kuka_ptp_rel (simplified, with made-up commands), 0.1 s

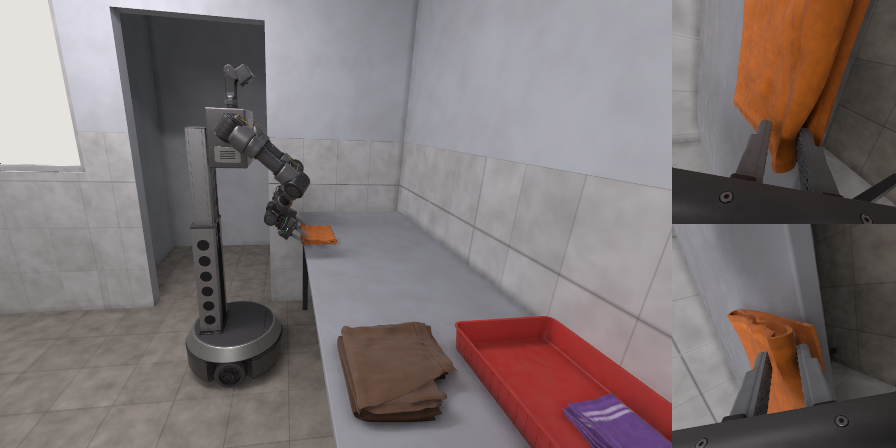R joints 54 3 -136 95 -44 -96 90, 407 -99 31, 84 0 -55, -55 0 -84, 26. L joints 53 4 -134 94 -51 -96 95, 409 104 31, 84 0 -55, -55 1 -84, 26. Torso joints 909. Base. Camera 310 -1749 638, 16 94 -30, 99 -15 4

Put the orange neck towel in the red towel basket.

R: PTP_REL {A1 -0.48, A2 0.04, A3 0.22, A4 0.08, A5 0.00, A6 -0.51, A7 -0.23}
L: PTP_REL {A1 -0.60, A2 0.32, A3 0.54, A4 0.35, A5 -0.29, A6 -0.80, A7 -0.25}
